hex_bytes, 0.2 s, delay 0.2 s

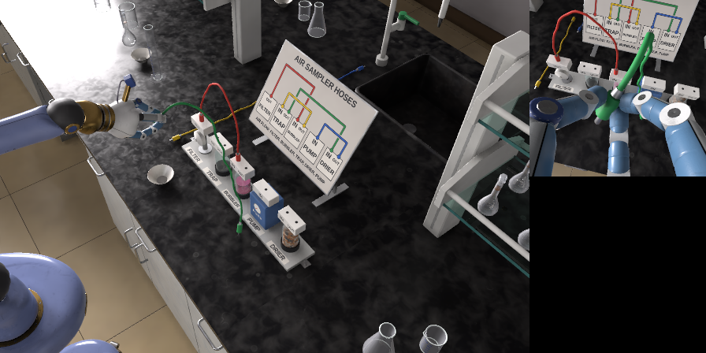R -259 859 926, 58 57 58, 47 34 -81, 9, tips 0 -19 148, 7 6 147, -7 6 147. Base. Camera 2152, 0 76 66, 100 0 0

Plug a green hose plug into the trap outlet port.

7D38258177F380F831ECB800800800800800800800800800800800800
